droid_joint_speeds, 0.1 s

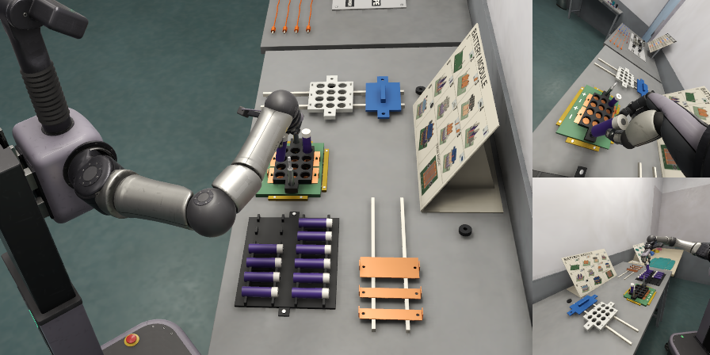R joints 116 70 75 104 -69 -61 4, 492 -187 194, -14 17 -98, 85 53 -3, 9, tips 13 24 105, 13 54 105, 6 38 53, -8 36 47. Torso joints 760. Base. Camera -195 -1310 1263, 36 65 -67, 82 -56 -9

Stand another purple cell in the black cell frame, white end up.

[0.07, -0.77, -0.22, -0.39, -0.66, 0.22, 0.83, 1.00, 0.000, 0.000, 0.000, 0.000, 0.000, 0.000, 0.000, 0.000, 0.000, 0.000, 0.000, 0.000, -0.001, 0.000, 0.000, 0.00]
